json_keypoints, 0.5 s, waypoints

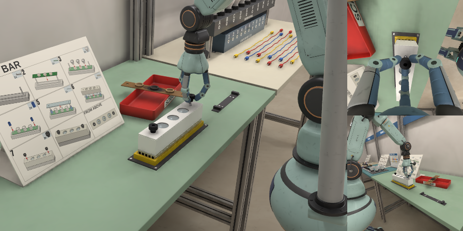R 378 -67 112, 0 0 -100, -89 46 0, 19, tips 0 -17 146, 17 9 146, -15 8 146. Base. Camera -145 1024 647, 42 -79 -45, -87 -49 5
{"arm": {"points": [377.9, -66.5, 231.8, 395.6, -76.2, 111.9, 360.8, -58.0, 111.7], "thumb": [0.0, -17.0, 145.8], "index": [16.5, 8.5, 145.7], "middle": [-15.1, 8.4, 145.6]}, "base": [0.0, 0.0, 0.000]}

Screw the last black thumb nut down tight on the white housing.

{"arm": {"points": [377.4, -67.3, 233.8, 388.6, -73.6, 113.9, 367.1, -62.4, 113.7], "thumb": [0.0, -5.3, 140.1], "index": [1.3, 0.1, 138.0], "middle": [-0.4, 0.5, 137.3]}, "base": [-0.1, -0.3, 0.000]}
